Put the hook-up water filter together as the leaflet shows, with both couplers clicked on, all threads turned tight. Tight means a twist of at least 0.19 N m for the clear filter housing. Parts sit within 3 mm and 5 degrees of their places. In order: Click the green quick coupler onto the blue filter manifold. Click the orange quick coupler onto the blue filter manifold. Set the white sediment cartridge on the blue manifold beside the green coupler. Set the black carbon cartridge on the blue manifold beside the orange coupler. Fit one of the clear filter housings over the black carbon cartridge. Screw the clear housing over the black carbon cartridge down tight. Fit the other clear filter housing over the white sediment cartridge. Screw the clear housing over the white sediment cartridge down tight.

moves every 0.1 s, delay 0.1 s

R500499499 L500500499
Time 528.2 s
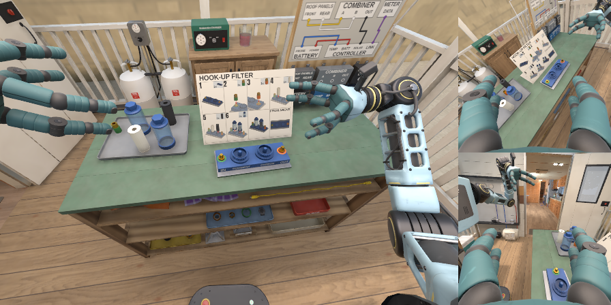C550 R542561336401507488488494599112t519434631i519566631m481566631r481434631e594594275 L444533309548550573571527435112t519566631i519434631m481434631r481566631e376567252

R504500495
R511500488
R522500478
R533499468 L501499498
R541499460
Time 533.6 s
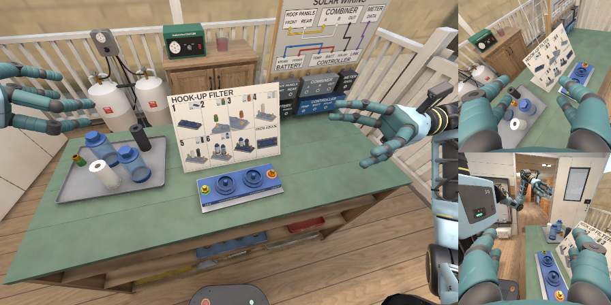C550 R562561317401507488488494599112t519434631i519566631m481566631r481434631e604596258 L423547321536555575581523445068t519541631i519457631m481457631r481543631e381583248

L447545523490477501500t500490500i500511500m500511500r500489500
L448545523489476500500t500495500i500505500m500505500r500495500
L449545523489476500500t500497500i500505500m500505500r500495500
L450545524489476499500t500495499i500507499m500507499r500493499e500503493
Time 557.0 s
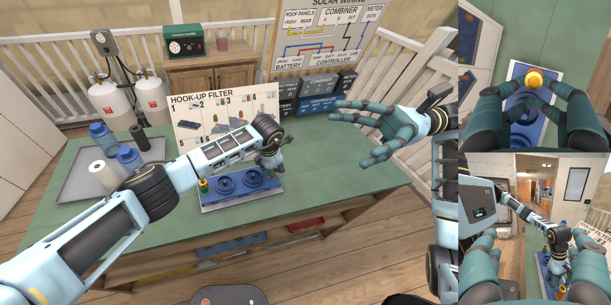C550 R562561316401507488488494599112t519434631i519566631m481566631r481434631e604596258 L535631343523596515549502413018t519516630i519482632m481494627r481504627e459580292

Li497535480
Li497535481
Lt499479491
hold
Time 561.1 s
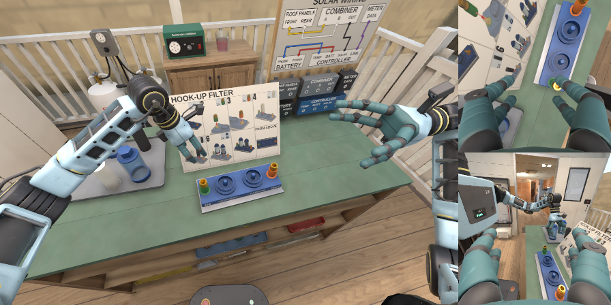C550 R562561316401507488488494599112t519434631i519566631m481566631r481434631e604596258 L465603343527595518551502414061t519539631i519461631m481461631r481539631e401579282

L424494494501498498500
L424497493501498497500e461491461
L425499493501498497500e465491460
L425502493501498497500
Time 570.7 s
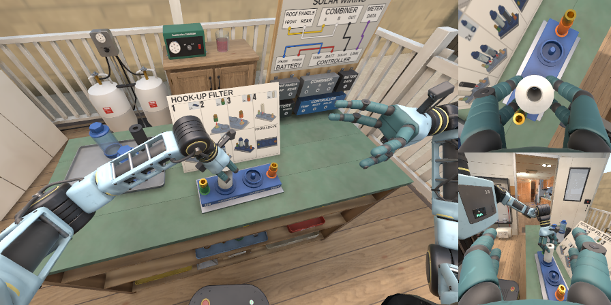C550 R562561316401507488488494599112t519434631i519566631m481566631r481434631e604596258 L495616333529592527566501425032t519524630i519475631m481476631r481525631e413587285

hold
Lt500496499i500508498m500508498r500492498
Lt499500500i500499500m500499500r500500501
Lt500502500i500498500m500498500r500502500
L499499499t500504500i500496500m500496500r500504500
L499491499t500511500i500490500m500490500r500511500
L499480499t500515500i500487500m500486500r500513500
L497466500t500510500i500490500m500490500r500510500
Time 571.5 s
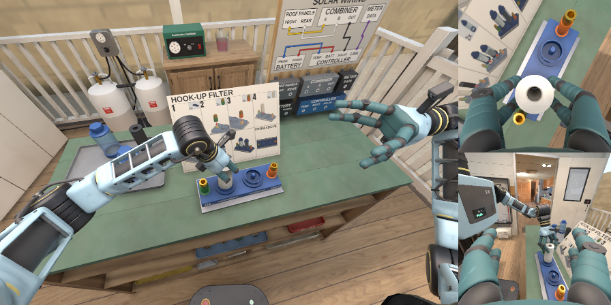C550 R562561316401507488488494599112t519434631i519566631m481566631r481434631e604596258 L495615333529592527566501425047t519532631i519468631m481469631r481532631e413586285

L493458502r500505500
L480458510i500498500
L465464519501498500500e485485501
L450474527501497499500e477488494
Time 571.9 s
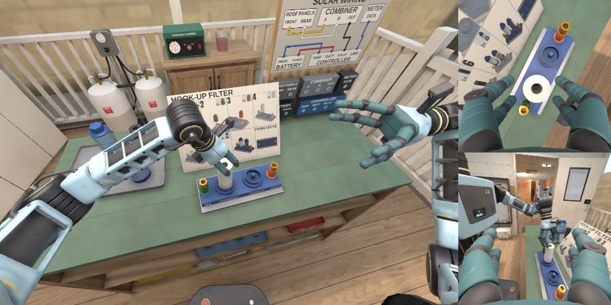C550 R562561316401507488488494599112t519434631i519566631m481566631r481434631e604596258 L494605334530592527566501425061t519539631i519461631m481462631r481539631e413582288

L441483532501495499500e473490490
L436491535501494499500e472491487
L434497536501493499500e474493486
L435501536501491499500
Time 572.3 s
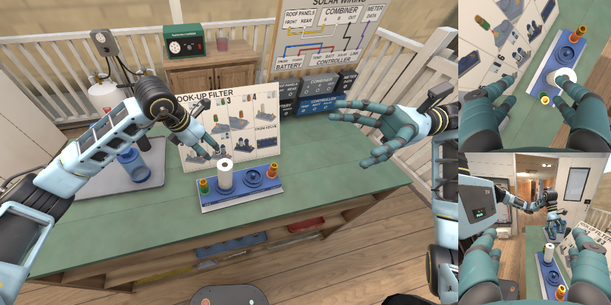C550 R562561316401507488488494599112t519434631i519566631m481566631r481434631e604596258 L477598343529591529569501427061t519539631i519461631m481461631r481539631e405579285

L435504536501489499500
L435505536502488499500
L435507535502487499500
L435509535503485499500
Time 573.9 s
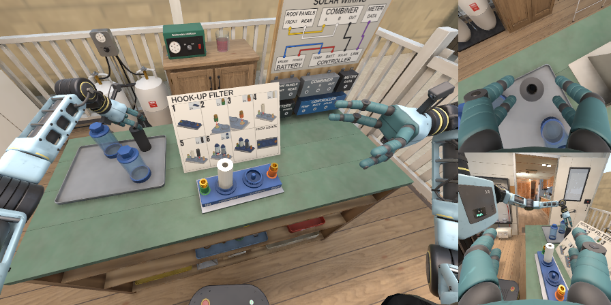C550 R562561316401507488488494599112t519434631i519566631m481566631r481434631e604596257 L405612386514587548596499473062t519539631i519461631m481461631r481539631e398573283

hold
hold
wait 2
L501500499
L502500499
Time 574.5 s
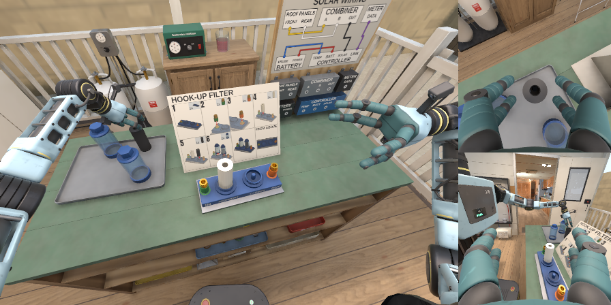C550 R562561316401507488488494599112t519434631i519566631m481566631r481434631e604596258 L404613386513587548596500473062t519539631i519461631m481461631r481539631e399573283

hold
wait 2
L500499498
hold
hold
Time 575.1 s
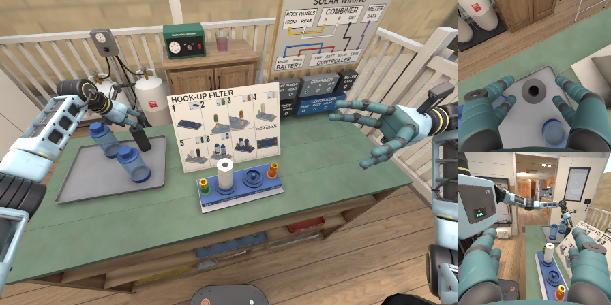C550 R562561316401507488488494599112t519434631i519566631m481566631r481434631e604596258 L405613386513587548596500474062t519539631i519461631m481461631r481539631e399573283

L499509498
L499519497500499500500
L499529497
L499532498
L499529498
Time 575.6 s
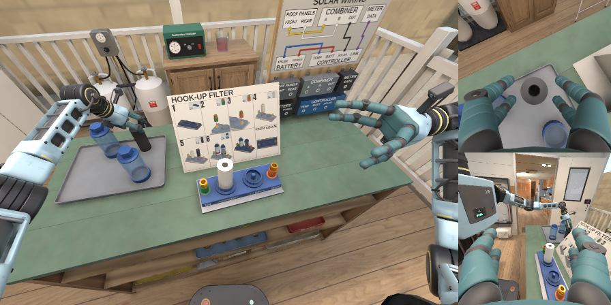C550 R562561316401507488488494599112t519434631i519566631m481566631r481434631e604596258 L404619386513587548597500474062t519539631i519461631m481461631r481539631e399575283

L500523498
L500514498
hold
hold
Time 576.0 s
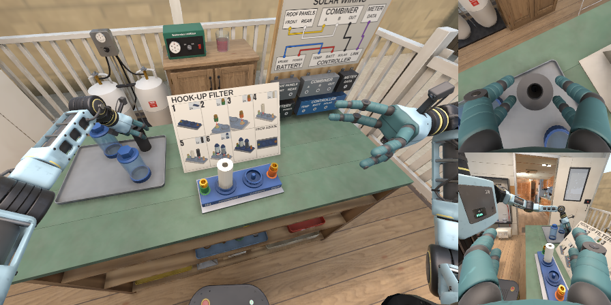C550 R562561316401507488488494599112t519434631i519566631m481566631r481434631e604596258 L404626386513587548597500474062t519539631i519461631m481461631r481539631e400577283

hold
hold
Lt500488500i500512500m500512500r500488500
hold
Lt500488500i500512500m500512500r500488500
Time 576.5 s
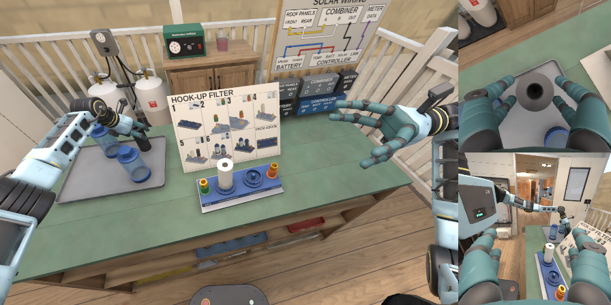C550 R562561316401507488488494599112t519434631i519566631m481566631r481434631e604596258 L404626386513587548597500474057t519536631i519463631m481463631r481537631e400577283

Lt500492500i500508500m500508500r500492500
Lt500498500i500505499m500505499r500495499
L500498499t500495498i500510497m500509497r500491497
L500490499t500492498i500514496m500513496r500487496
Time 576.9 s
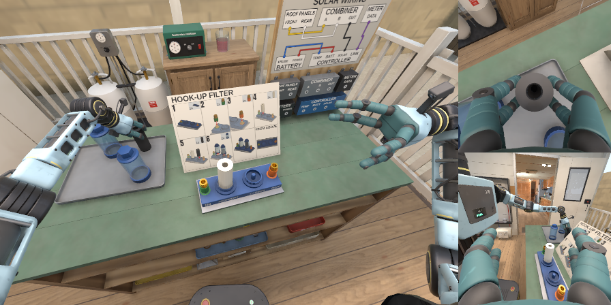C550 R562561316401507488488494599112t519434631i519566631m481566631r481434631e604596258 L404626386513587548597500474037t519526631i519473631m481474631r481526631e400577283

L501480498500501500500t500494498i500510497m500509497r500491497
L504467495500506500500m500507499e496493501
L509458490499512500500
L519453480499515500500t500494499i500511497m500509498r500490497
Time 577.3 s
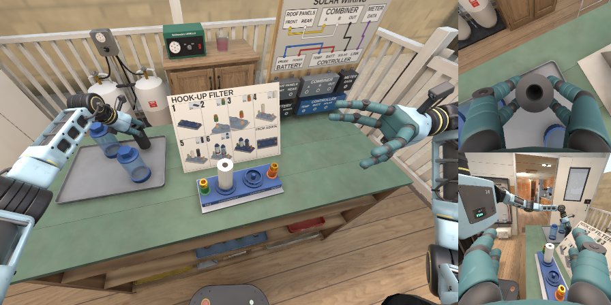C550 R562561316401507488488494599112t519434631i519566631m481566631r481434631e604596257 L405620386514587547596500472035t519525630i519474631m481475630r481525630e399575282

L528451472499516500500t500493499i500513497m500511497r500488497
L537453463499514501500t499492498i500515496m500513496r500486496
L543457458499513500500
L547461456499511500500
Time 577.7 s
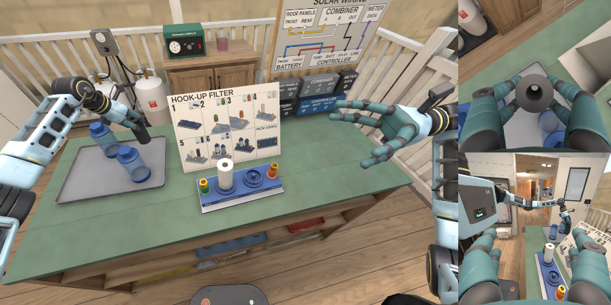C550 R562561316401507488488494599112t519434631i519566631m481566631r481434631e604596257 L413606377521587544590500457034t519524630i519475631m481476630r481525630e393573277

L550465456498510500500t500493498
L554468458498509500500
L557471460498509500500
L561474463499508500500
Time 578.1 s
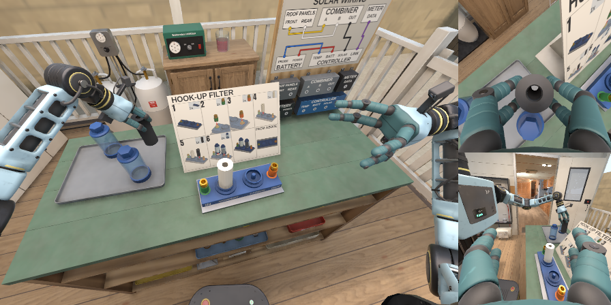C550 R562561316401507488488494599112t519434631i519566631m481566631r481434631e604596258 L429595365524588541585501448033t519524630i519475631m481476630r481525630e390572275

L563476467499508500500e513502513
L566478472499507500500
L568479477499507499500
L570481481499506499500
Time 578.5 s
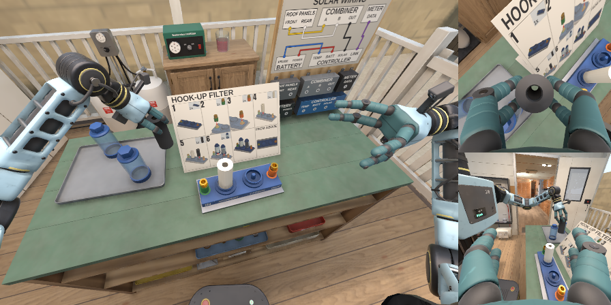C550 R562561316401507488488494599112t519434631i519566631m481566631r481434631e604596258 L448588355527588538581501441033t519524630i519475631m481476630r481525630e394573279

L571483484499505499500
L572486486500505500500
L572489487500504500500
L573492488500504500500
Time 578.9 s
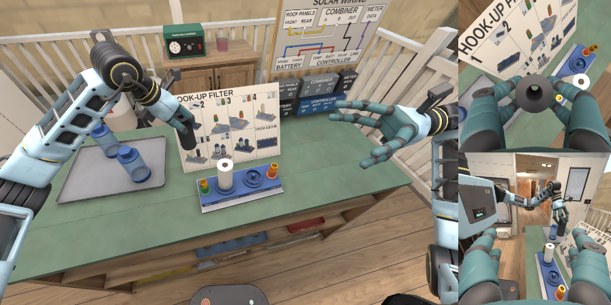C550 R562561316401507488488494599112t519434631i519566631m481566631r481434631e604596258 L471583350529589536578500437033t519524630i519475631m481476630r481525630e405572288

L572494488500504500500e550497525
L572498487500504499500
L572502485
L570507483500503499500
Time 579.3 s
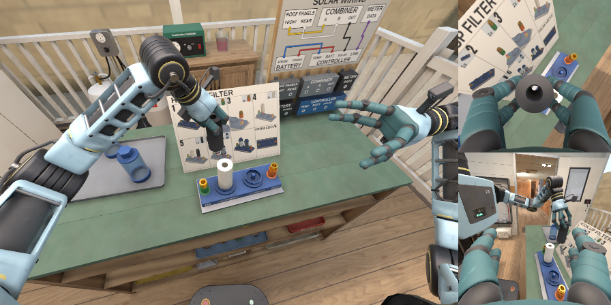C550 R562561316401507488488494599112t519434631i519566631m481566631r481434631e604596258 L491582347530589534575500434033t519524630i519475631m481476630r481525630e417571294

L567514481
L559525481500503500500
L549537483
L532549488e518522494
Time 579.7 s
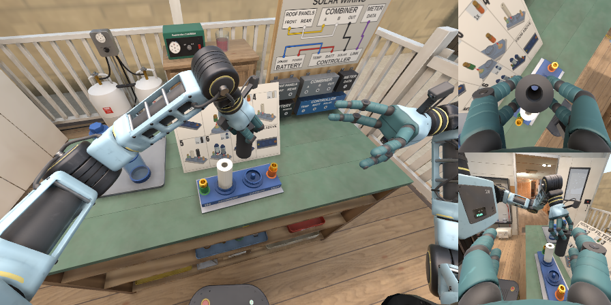C550 R562561316401507488488494599112t519434631i519566631m481566631r481434631e604596258 L514587341531589533573500432033t519524630i519475631m481476630r481525630e434571298

L517555492e506528490
L505551496
L500541498
L498525498
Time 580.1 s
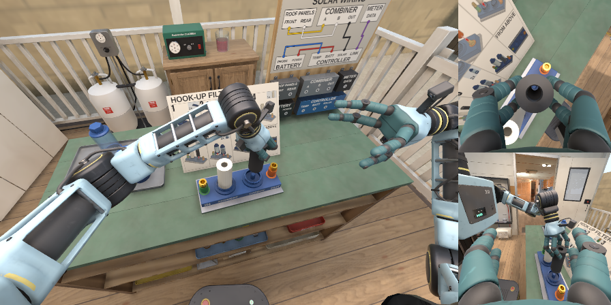C550 R562561316401507488488494599112t519434631i519566631m481566631r481434631e604596258 L521603339531589533573500431033t519524630i519475631m481476630r481525630e435579295

L499513498
hold
hold
hold
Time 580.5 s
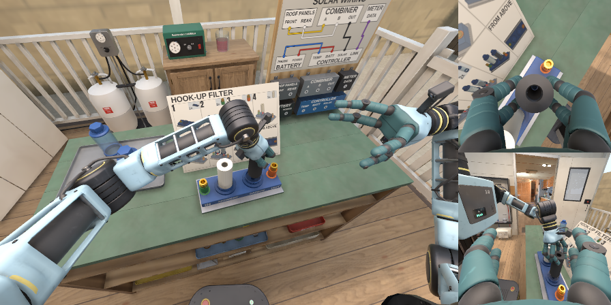C550 R562561316401507488488494599112t519434631i519566631m481566631r481434631e604596258 L521608339531589533573500431033t519524630i519475631m481476630r481525630e435580295

L498499499
hold
hold
L498498499
L497498499
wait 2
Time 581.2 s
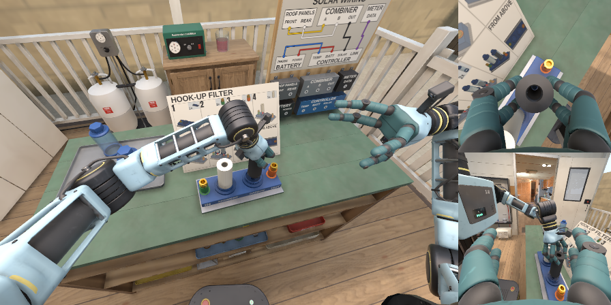C550 R562561316401507488488494599112t519434631i519566631m481566631r481434631e604596258 L520608339531589533573500431033t519524630i519475631m481476630r481525630e434580295

hold
hold
L500502499500500501500
L500506499
L500509499500500502500
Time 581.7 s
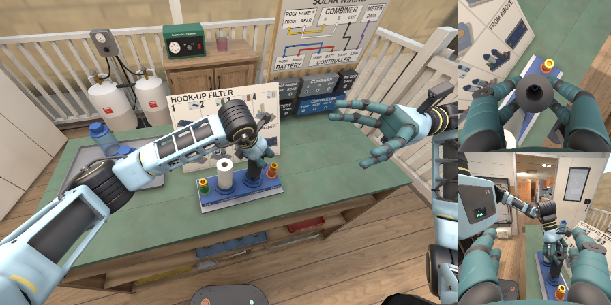C550 R562561316401507488488494599112t519434631i519566631m481566631r481434631e604596258 L520608339531589533573500431033t519524630i519475631m481476630r481525630e435580295

L500511499
L499512499
L499512498
L498512498
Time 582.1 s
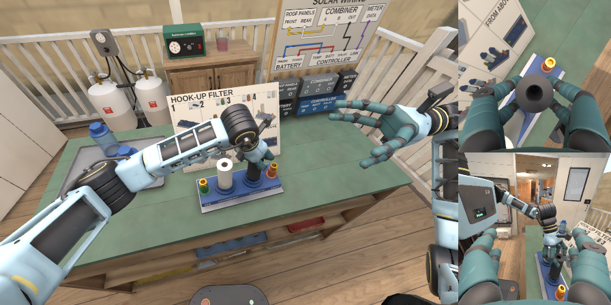C550 R562561316401507488488494599112t519434631i519566631m481566631r481434631e604596258 L521611340530590533573501431033t519524630i519475631m481476630r481525630e435581294

L499511498
L499510499
L499508499
hold
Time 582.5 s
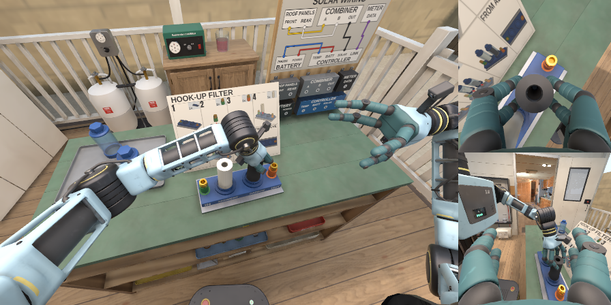C550 R562561316401507488488494599112t519434631i519566631m481566631r481434631e604596258 L521616339530590533573501431033t519524630i519475631m481476630r481525630e435582293

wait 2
L499500499t500495499i500511497m500509498r500490498
Lt500498499i500504499m500503499r500497499
Lt500501500i500499500m500499500r500501500
L499499499t500503500i500497500m500497500r500503500
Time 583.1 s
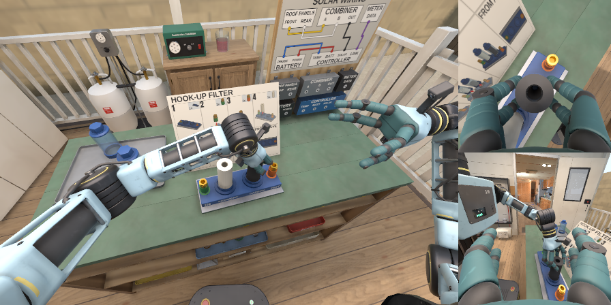C550 R562561316401507488488494599112t519434631i519566631m481566631r481434631e604596258 L521616340530590533573501431035t519525630i519474631m481475630r481526630e435583293

L499490499t500505500i500495500m500495500r500505500
L498479499500499500500t500518501i500483500m500482500r500518500
L495464499500492500500t499518501i500483500m500482500r500518500
L488454499498483501500r500513500e508484508
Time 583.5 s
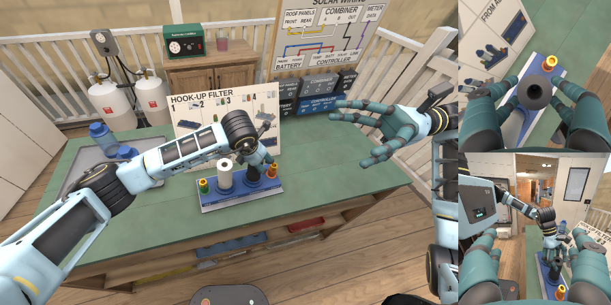C550 R562561316401507488488494599112t519434631i519566631m481566631r481434631e604596258 L520613340529590533573501432057t519537631i519464631m481465631r481536631e435582294

L473452500496469502500i500494500m500494500
L457457502494456503500t500501500e496474510
L444468504493447503500e485466511
L437478505492441502500e476457511
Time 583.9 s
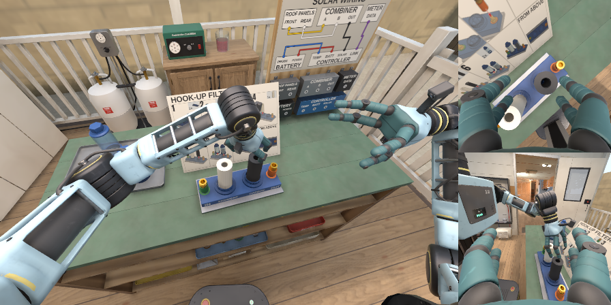C550 R562561316401507488488494599112t519434631i519566631m481566631r481434631e603596258 L512599340516592537591500459074t518545631i519455631m481455631r481545631e435577296

L435487506492439501500e473453509
L435492506491438500500e471454505
L436496506491438498500e472455502
L436499506491438497500e471458498
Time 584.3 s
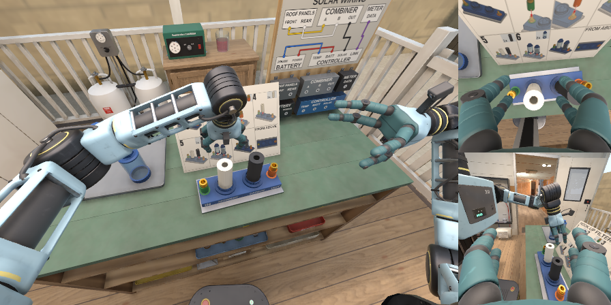C550 R562561316401507488488494599112t519434631i519566631m481566631r481434631e604596258 L490595342491595529596500530074t518545631i519455631m481455631r481545631e425560299

L436500506492438495500e470463495
L436501506493438494500e469472492
L436502506495438493500e469485490
L436503506496438493500e468496487
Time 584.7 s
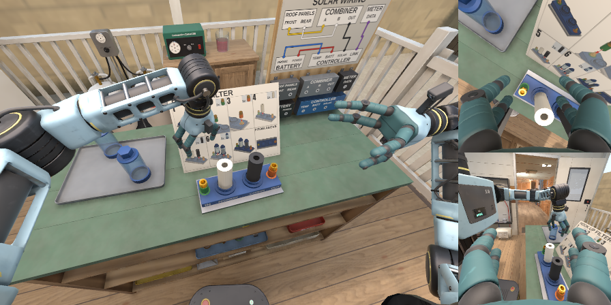C550 R562562316401507488488494599112t519434631i519566631m481566631r481434631e604596257 L470596344483598512556499583074t518545631i519455631m481455631r481545631e415551297

L435505506497439492500
L433506506498439492500
L430507505499440492500
L427508505501440492500
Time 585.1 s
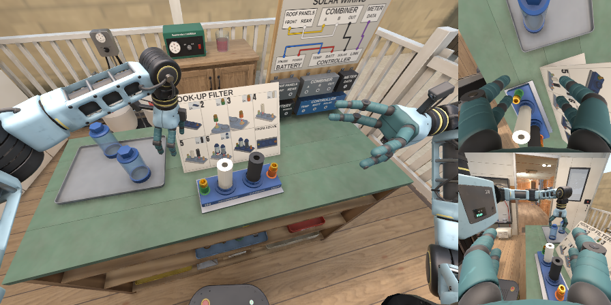C550 R562561316401507488488494599112t519434631i519566631m481566631r481434631e604596258 L453597346487599501501500600074t518545631i519455631m481455631r481545631e407551293

L425509505502442493500
L424510505503446494500
L426512505504452495500
L430515504504459496500
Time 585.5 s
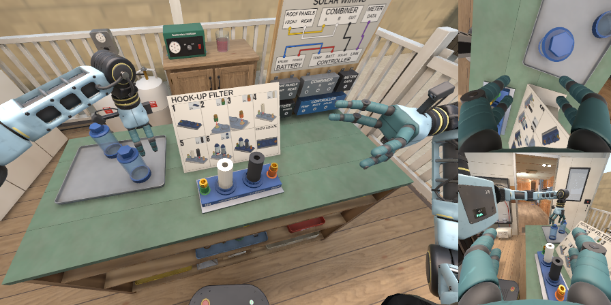C550 R562561316401507488488494599112t519434631i519566631m481566631r481434631e604596258 L430600348497600497443500582074t518545631i519455631m481455631r481545631e395554285

L443515503503470497500
L458514502502479499500
L476510501
hold
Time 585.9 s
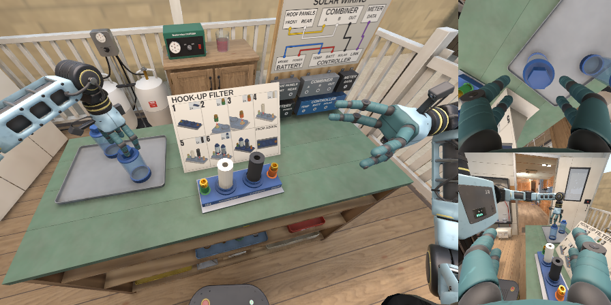C550 R562561316401507488488494599112t519434631i519566631m481566631r481434631e604596258 L413605350501600500419501559074t518545631i519455631m481455631r481545631e388556278

L496502499501498500500
hold
L500499499
hold
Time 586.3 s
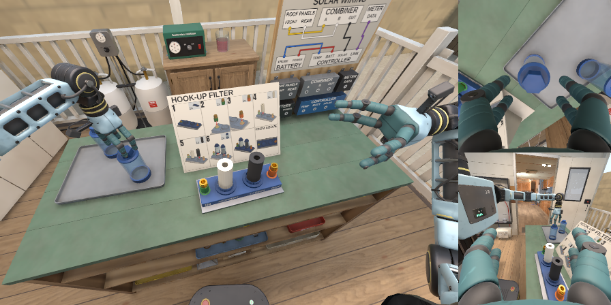C550 R562561316401507488488494599112t519434631i519566631m481566631r481434631e604596258 L411606350501600500417500556074t518545631i519455631m481455631r481545631e387556277

hold
hold
L501500499
L502500499
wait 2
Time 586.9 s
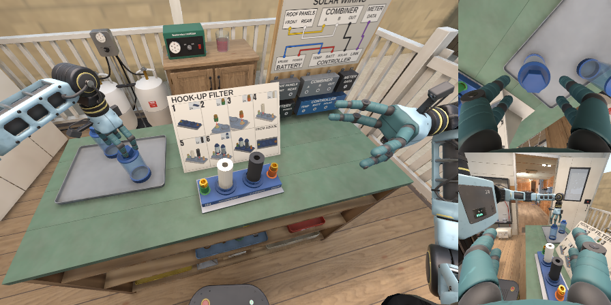C550 R562561316401507488488494599112t519434631i519566631m481566631r481434631e604596258 L411606350501600501417500556074t518545631i519455631m481455631r481545631e387556277

hold
hold
L500509498
L499519497499500501500
L499528496
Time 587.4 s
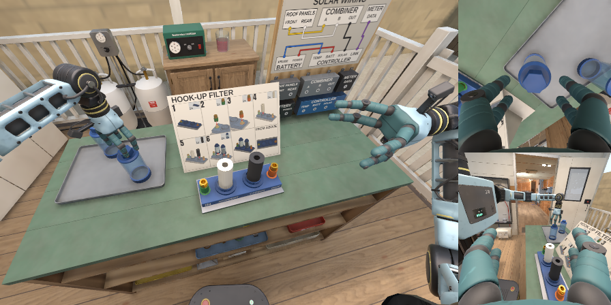C550 R562561316401507488488494599112t519434631i519566631m481566631r481434631e604596258 L411607350501600501417500556074t518545631i519455631m481455631r481545631e387556277

L499531497
L500528498
L500522498
L500514498
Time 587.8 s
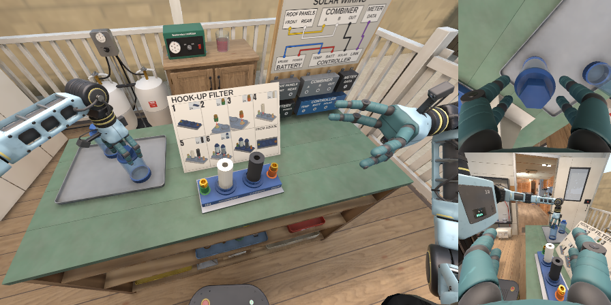C550 R562561316401507488488494599112t519434631i519566631m481566631r481434631e604596258 L411618350500600499417500556074t518545631i519455631m481455631r481545631e388560277

hold
hold
L499500499
hold
hold
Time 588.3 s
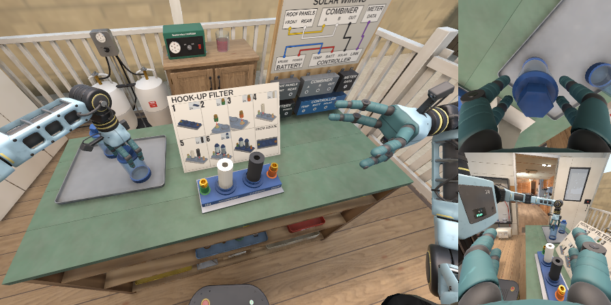C550 R562561316401507488488494599112t519434631i519566631m481566631r481434631e604596258 L411619350500600500417500556074t518545631i519455631m481455631r481545631e388560277

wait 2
Lt500488500i500512500m500513500r500487500
hold
Lt500488500i500512500m500512500r500488500
Lt500499500i500501500m500502500r500498500
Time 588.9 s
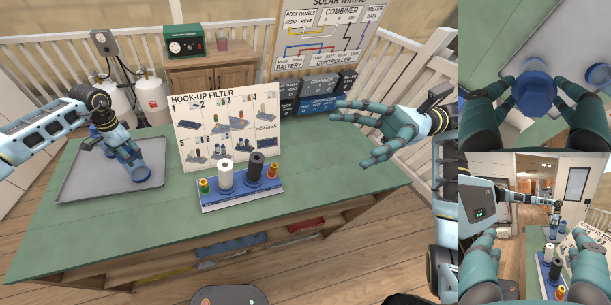C550 R562561316401507488488494599112t519434631i519566631m481566631r481434631e604596258 L411619350500600500417500556058t518536631i519462631m481463631r481537631e388560277

Lt500496499i500508499m500509499r500492499
L500498499t500491499i500515498m500516498r500485498
L500491499t500488498i500519497m500520497r500481497
L501480499
L506465498500498500500r500481497
L514453498500496500500
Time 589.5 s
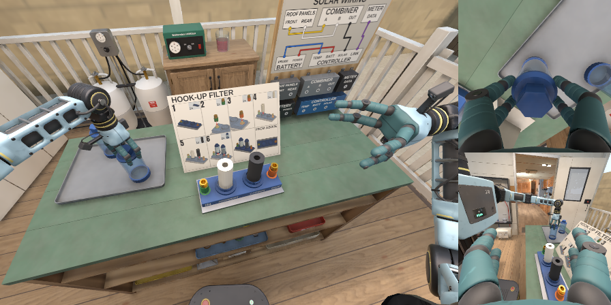C550 R562561316401507488488494599112t519434631i519566631m481566631r481434631e604596258 L411618350500600499417500556056t519535631i519464631m481464631r481536631e388560277

L527447497500494500500
L539447496500492500500e510481513
L549450495500490500500
L556455494500489500500
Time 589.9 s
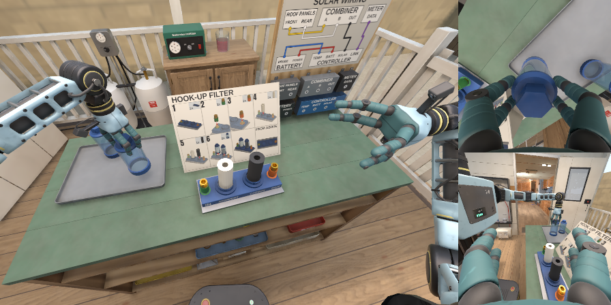C550 R562561316401507488488494599112t519434631i519566631m481566631r481434631e604596258 L418603349500600500414500551056t519535631i519463631m481464631r481536631e389555279

L560459494500488500500
L562464494500487499500
L564467493500487499500
L566470493500486499500e533480524
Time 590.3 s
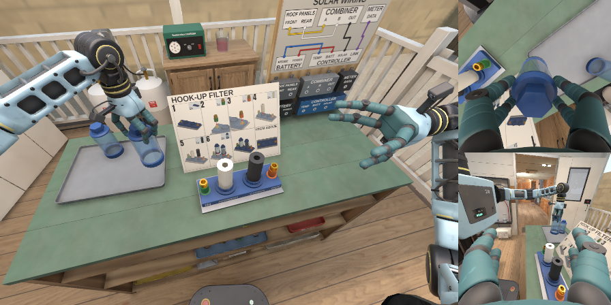C550 R562561316401507488488494599112t519434631i519566631m481566631r481434631e604596258 L435590348500600500408500540056t519535631i519463631m481464631r481536631e395551285

L567474493500486500500e535478522
L568476492500486500500e539473521
L569479492500486500500e542475519
L569482492500486499500
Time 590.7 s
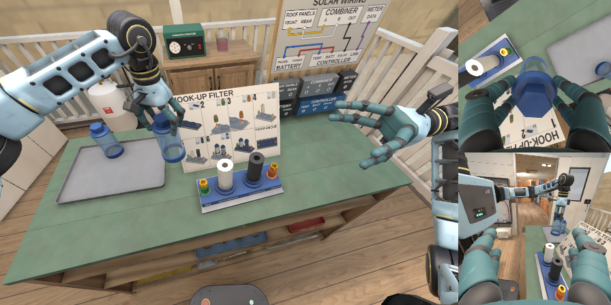C550 R562562316401507488488494599112t519434631i519566631m481566631r481434631e604596257 L456581346499600500403499526056t519535631i519463631m481464631r481536631e405544292

L570485492500486499500
L570488492500487499500
L570490491500488499500
L570492491500489499500
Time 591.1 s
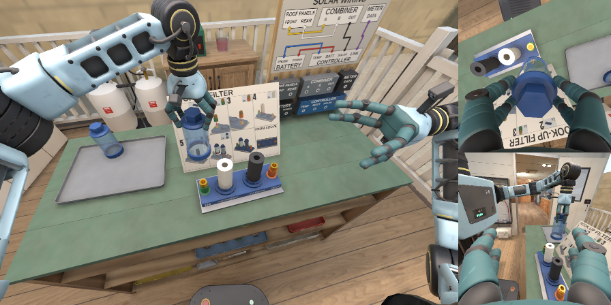C550 R562561316401507488488494599112t519434631i519566631m481566631r481434631e604596258 L481576344499600499400499509055t519535631i519463631m481464631r481536631e424537298

L571494491500489499500
L570495492501490499500
L568497492501491499500
L563499492501493499500
